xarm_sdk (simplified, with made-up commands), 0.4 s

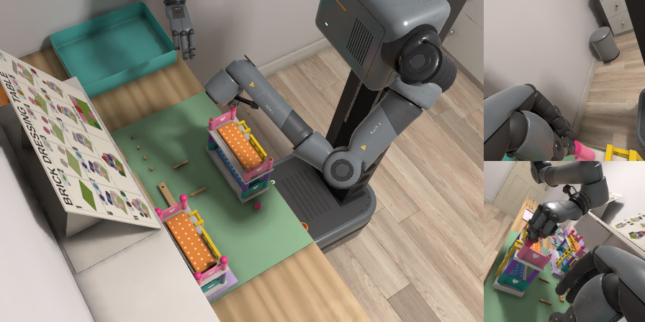R 427 -314 248, 10 32 -94, 27 90 34, 22, tips 17 28 123, 25 66 124, 6 66 124, -13 40 66. L 385 -102 220, 1 -1 -100, 67 74 0, 0, tips 17 -43 123, 24 -54 125, 6 -49 123, -13 -41 62. Base. Camera 860 647 1415, -29 -41 -86, -87 49 6
right.set_servo_cartesian([427.3, -314.0, 248.0, 160.2, 0.0, 163.2])
right.set_gripper_position(193)
right.move_thumb(16.8, 27.8, 123.2)
right.move_index(25.3, 66.1, 124.4)
right.move_middle(5.6, 66.1, 124.5)
right.move_ring(-13.1, 40.0, 66.3)
left.set_servo_cartesian([384.8, -101.7, 219.8, -179.9, 0.8, 137.6])
left.set_gripper_position(0)
left.move_thumb(17.3, -43.2, 123.1)
left.move_index(24.1, -54.2, 124.7)
left.move_middle(5.6, -48.7, 123.2)
left.move_ring(-13.3, -41.3, 62.4)
base.move(0.0, 0.0, 0.0)

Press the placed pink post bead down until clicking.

right.set_servo_cartesian([427.4, -314.2, 247.8, 160.2, 0.0, 163.2])
right.set_gripper_position(196)
right.move_thumb(16.9, 27.5, 122.9)
right.move_index(25.2, 66.2, 124.2)
right.move_middle(5.6, 65.6, 124.4)
right.move_ring(-13.3, 39.8, 66.6)
left.set_servo_cartesian([384.2, -100.6, 232.5, -180.4, 0.3, 137.5])
left.move_thumb(17.8, -48.4, 121.9)
left.move_index(24.0, -49.3, 123.6)
left.move_middle(5.6, -48.1, 123.0)
left.move_ring(-13.3, -41.3, 62.5)
